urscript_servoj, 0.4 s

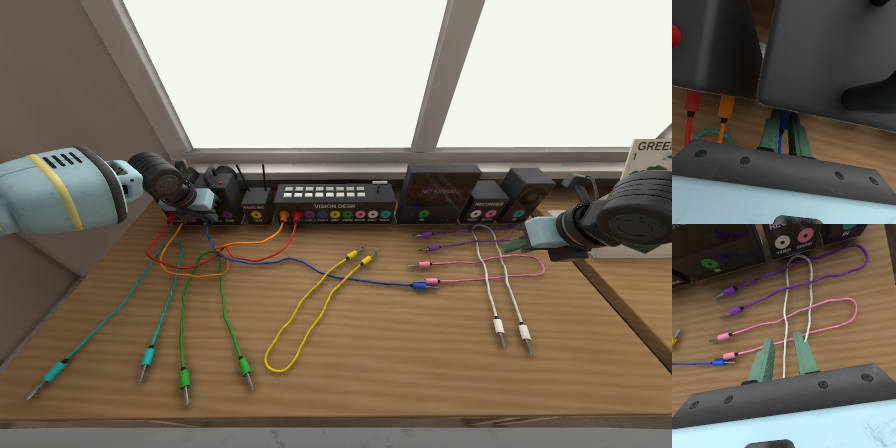R joints 121 79 -98 121 72 -69 46, 487 -385 127, 42 1 -91, 1 -100 -1, 27. L joints 121 48 -112 80 83 -54 37, 650 357 58, 38 0 -92, 1 -100 0, 13. Torso joints 415. Base. Head 0 46. Camera 187 0 504, 70 0 -71, 0 -100 0
servoj([2.1121, 1.3726, -1.7122, 2.1177, 1.2570, -1.1967, 0.7993]) # right
rq_move(192) # right
servoj([2.1057, 0.8402, -1.9497, 1.4013, 1.4423, -0.9449, 0.6488]) # left
rq_move(225) # left
set_torso([0.415])
set_base([0.000, 0.000, 0.0000])
set_head([0.0000, 0.7976])

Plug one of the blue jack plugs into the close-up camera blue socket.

servoj([2.1114, 1.3714, -1.7128, 2.1154, 1.2574, -1.1955, 0.7983]) # right
servoj([2.1065, 0.8521, -1.9481, 1.4234, 1.4120, -0.9267, 0.6717]) # left
rq_move(255) # left
set_base([0.000, 0.000, -0.0010])
